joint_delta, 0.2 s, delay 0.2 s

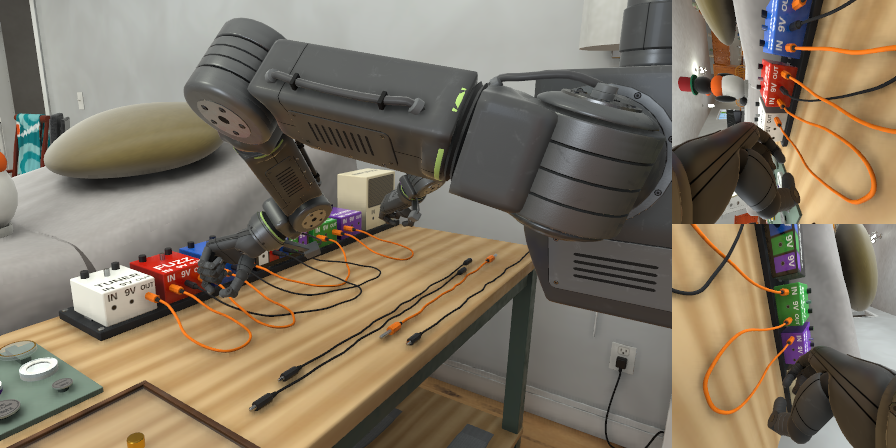R joints 103 59 -126 104 32 -64 50, 573 -396 836, 7 -63 -77, 99 11 0, 7, tips 14 25 90, 15 54 92, 5 37 62, -8 34 56, -18 33 50. L joints 106 15 -132 95 57 -81 77, 578 162 836, -1 64 -77, -100 -2 -1, 7, tips 14 -26 90, 15 -54 92, 5 -36 62, -8 -34 56, -18 -33 50. Torso joints 625. Base. Camera -15 619 1135, 59 -77 -25, -79 -61 -1

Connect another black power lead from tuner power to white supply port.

R500510497494502498498499t500500500i500500500m500500500r500500500l500500499 L507488485497519502516501t500500500i500500500m500500499r500500500l500500500 B500500500
